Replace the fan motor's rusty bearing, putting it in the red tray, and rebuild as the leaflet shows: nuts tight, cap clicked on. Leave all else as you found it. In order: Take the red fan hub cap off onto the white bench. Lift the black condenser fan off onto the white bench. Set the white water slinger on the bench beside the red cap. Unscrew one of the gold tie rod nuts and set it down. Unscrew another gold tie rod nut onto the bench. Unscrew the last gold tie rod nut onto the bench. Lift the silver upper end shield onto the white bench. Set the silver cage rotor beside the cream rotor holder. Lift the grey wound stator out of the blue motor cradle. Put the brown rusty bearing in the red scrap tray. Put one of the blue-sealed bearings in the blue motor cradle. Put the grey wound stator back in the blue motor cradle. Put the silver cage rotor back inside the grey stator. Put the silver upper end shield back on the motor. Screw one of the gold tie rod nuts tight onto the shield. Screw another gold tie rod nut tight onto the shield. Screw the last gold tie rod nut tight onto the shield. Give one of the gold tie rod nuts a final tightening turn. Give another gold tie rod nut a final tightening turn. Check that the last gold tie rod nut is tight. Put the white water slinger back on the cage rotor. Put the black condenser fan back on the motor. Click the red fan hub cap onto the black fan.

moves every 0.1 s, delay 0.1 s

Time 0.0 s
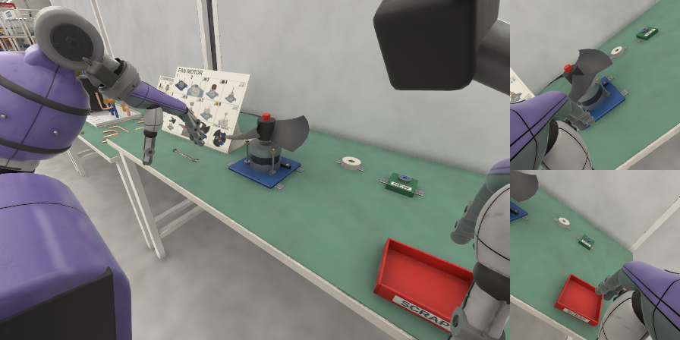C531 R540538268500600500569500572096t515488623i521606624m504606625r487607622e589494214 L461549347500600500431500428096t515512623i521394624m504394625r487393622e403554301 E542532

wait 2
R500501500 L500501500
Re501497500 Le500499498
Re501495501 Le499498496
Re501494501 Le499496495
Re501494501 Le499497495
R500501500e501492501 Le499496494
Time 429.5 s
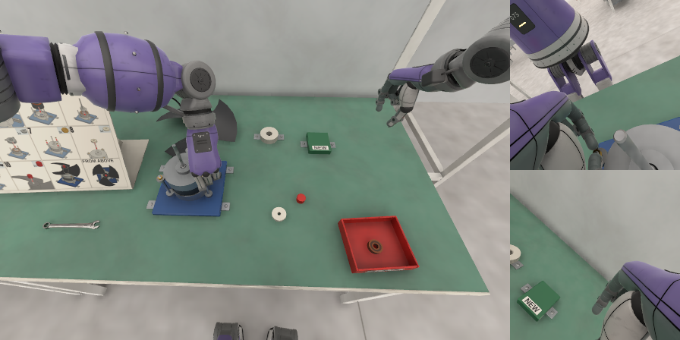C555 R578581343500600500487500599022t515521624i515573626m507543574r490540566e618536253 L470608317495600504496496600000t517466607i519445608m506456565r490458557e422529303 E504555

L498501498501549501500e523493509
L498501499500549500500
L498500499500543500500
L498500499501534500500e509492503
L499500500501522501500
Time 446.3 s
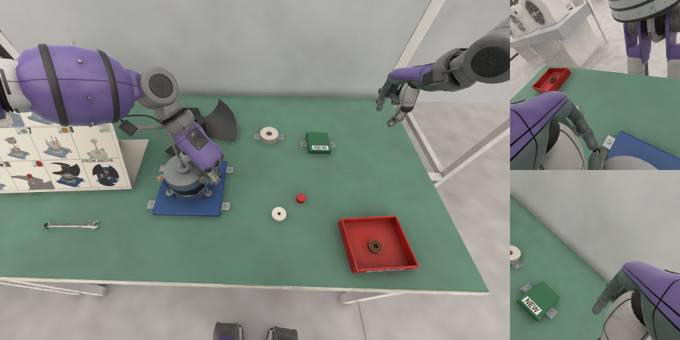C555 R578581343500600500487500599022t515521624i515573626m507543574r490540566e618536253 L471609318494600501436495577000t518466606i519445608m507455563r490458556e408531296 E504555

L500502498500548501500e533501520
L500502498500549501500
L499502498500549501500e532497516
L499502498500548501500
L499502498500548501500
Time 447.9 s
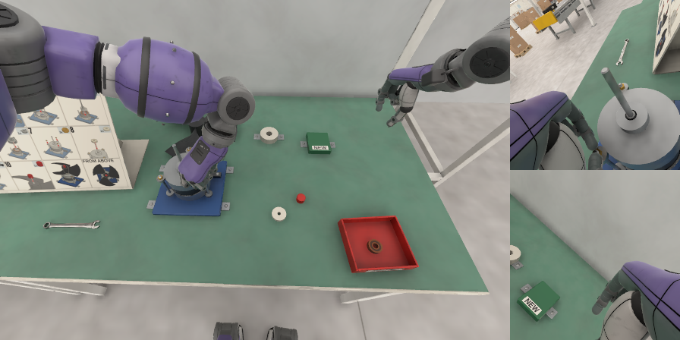C555 R578581343500600500487500599022t515521624i515573626m507543574r490540566e618536253 L470609317501600507574495567001t518466606i519445608m507455563r490457556e430528306 E504555

L500501500t500494497m500500499r500499499
Lt500497499i500503499
Lt500501500i500499500m500500501r500501500
L500501501500496500500m500500501r500501501
L501501501500478500500t500502500i500498500
L502500501500459500500t500503500i500497500
L501500501500449500500t500504500i499496500e485507494
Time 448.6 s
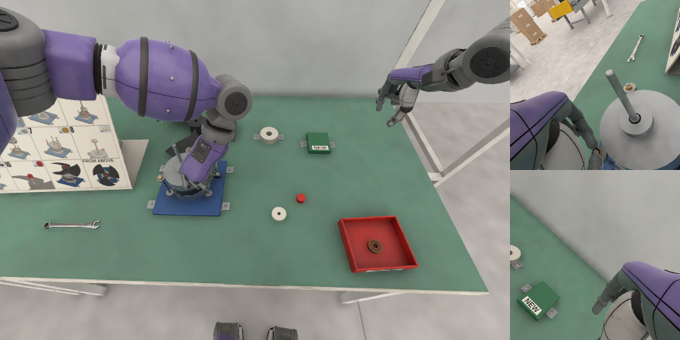C555 R578582343500600500487500599022t515521624i515573626m507543574r490540566e618536253 L470610317498600507542495590005t518469606i519443608m507455563r490458556e428530305 E504555

L501500501500447500500t500501500i499495500m500501501r500500501
L501500502500448500500t500499500m500501505r500501505e476504490
L500501502499447500500m500500506r500501505
L500500503500447499500m499500506r500501506e468501484
L500500502500447499500m499500505r500501505
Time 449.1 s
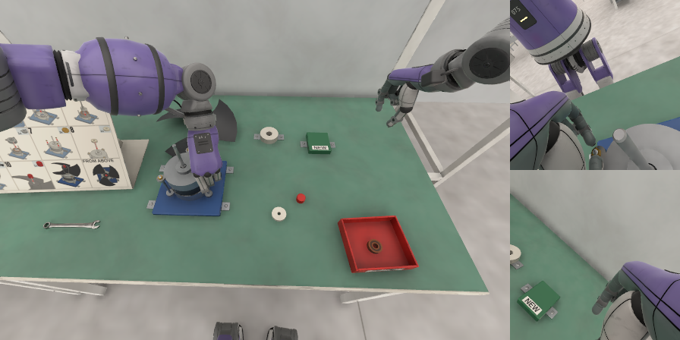C555 R578582343500600500487500599022t515521624i515573626m507543574r490540566e618536253 L471610318492600502458495591006t518468606i518438608m507456570r490459562e415532300 E504555

L499500501500448499500m500501504
L499501501500448499500m500500502e464496475
L499500502501447500500m500500502
L499499502501447500500
L498499501501453499500e477488478
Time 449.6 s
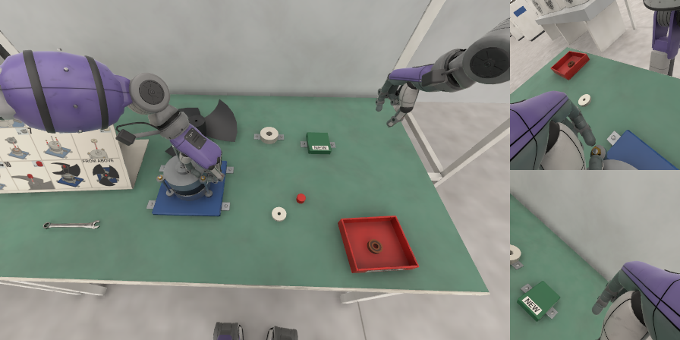C555 R578581343500600500487500599022t515521624i515573626m507543574r490540566e618536253 L470610319493600496402494519006t518468606i518438608m506457574r490460565e398530288 E504555

L498500500500457499500
L499500500500462499500
L500500499500465499500e490497488
L500500498500466500500e488507486
L499500498500466500500
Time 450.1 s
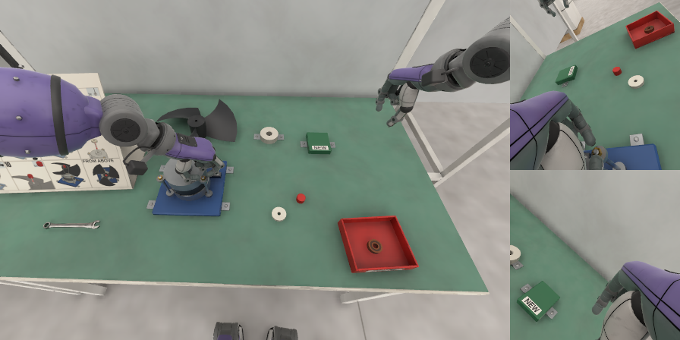C555 R578582343500600500487500599022t515521624i515573626m507543574r490540566e618536253 L470610319498600492413494452006t518468606i518438608m506457574r490460565e391527281 E504555

L498500500500463500500
L498499501501460500500
L498500501501457500500
L499500500501451500500
L499500499501448500500e518519518
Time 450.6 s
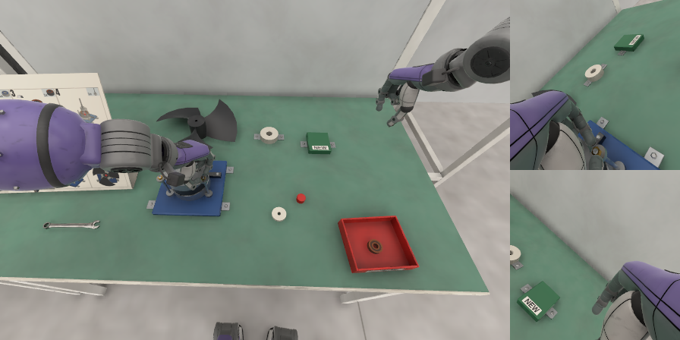C555 R578581343500600500487500599022t515521624i515573626m507543574r490540566e618536253 L469609318504600493477494403006t518468606i518438608m506457574r490460565e390536278 E504555

L499500499501446500500
L499500499500446501500e533519530
L500502498499446501500
L500501498500446501500e540522527
L501501497499446501500
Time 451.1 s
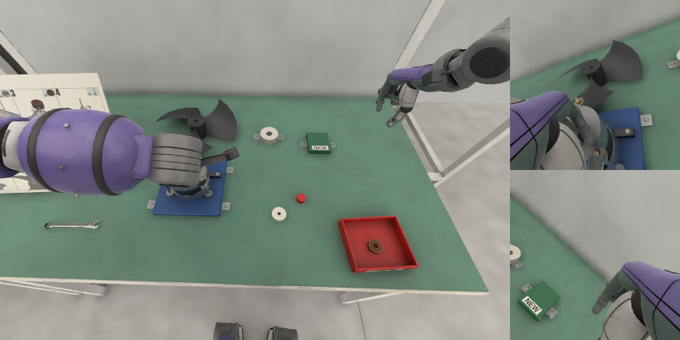C555 R578582343500600500487500599022t515521624i515573626m507543574r490540566e618536253 L469610318509600500560494420006t518468606i518438608m506457574r490460565e406547291 E504555

L501500497499451501500e535516517
L501501497499460502500e528503516
L500500498499472502500e519494513
L500500499499487501500
L501500500500497500500
